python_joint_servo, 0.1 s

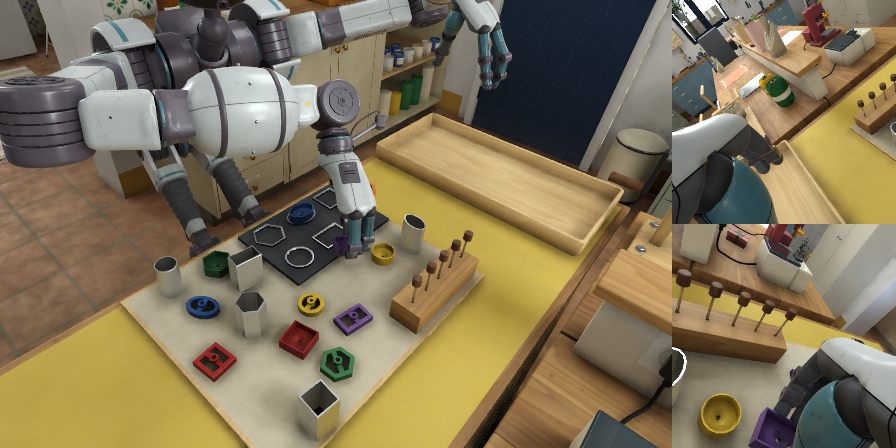R joints 144 33 -101 112 67 -92 104, 755 -58 73, 1 -1 -100, 90 -44 1, 33, tips 21 30 154, 30 82 155, 6 84 154. L joints 149 67 -76 114 86 -91 44, 674 323 295, 0 0 -100, -100 4 0, 119, tips 21 14 152, 30 -130 154, 6 -130 154. Torso joints 268. Camera 1202 -523 651, -56 52 -64, 66 75 4
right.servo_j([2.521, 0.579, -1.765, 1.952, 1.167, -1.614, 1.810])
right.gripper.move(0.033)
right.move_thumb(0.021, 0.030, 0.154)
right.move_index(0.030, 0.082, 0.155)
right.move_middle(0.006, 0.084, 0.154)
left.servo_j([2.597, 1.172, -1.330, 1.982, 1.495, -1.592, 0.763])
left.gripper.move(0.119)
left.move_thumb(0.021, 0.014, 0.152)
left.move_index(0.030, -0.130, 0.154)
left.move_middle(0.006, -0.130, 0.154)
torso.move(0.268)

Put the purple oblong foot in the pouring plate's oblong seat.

right.servo_j([2.518, 0.628, -1.750, 2.027, 1.146, -1.545, 1.705])
right.gripper.move(0.018)
right.move_thumb(0.022, 0.045, 0.150)
right.move_index(0.030, 0.072, 0.152)
right.move_middle(0.006, 0.079, 0.153)
left.servo_j([2.598, 1.172, -1.330, 1.982, 1.495, -1.593, 0.763])
